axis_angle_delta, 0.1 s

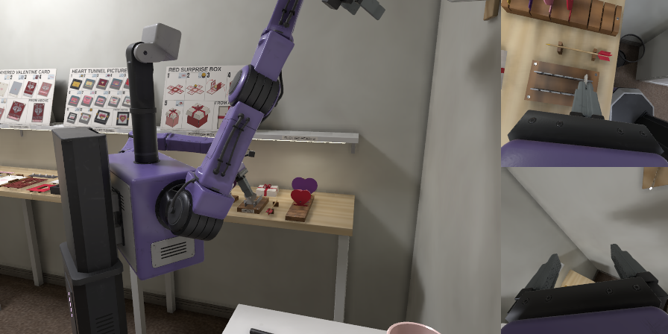R 547 -277 674, 89 -11 -44, -25 -93 -27, 94. L 511 203 70, 32 -39 -86, -78 -63 0, 1. Base. Camera -241 -913 496, 55 80 -23, 83 -56 0

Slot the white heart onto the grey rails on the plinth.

right position: 0.0 0.0 0.0
left position: 0.0 0.0 -0.6; gripper: 0.0
base: 0.0 0.0 0.0
